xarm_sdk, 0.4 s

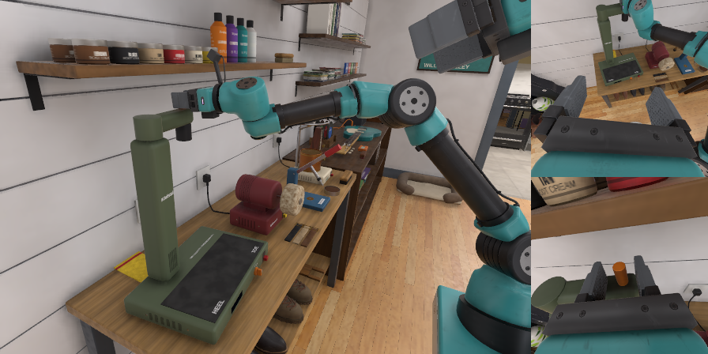R 858 49 516, 98 15 -9, 15 -99 0, 44. L 305 188 644, 87 -16 -47, -27 -95 -17, 94. Camera 303 649 628, 42 -82 -38, -88 -47 4
right.set_servo_cartesian([858.2, 48.8, 515.7, 178.4, -84.7, 10.3])
right.set_gripper_position(399)
left.set_servo_cartesian([304.7, 187.6, 643.6, -160.3, -60.1, -33.0])
left.set_gripper_position(850)

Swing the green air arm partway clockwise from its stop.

right.set_servo_cartesian([869.8, 49.4, 515.0, 178.3, -84.9, 10.3])
left.set_servo_cartesian([304.8, 187.5, 643.6, -160.3, -60.1, -33.1])
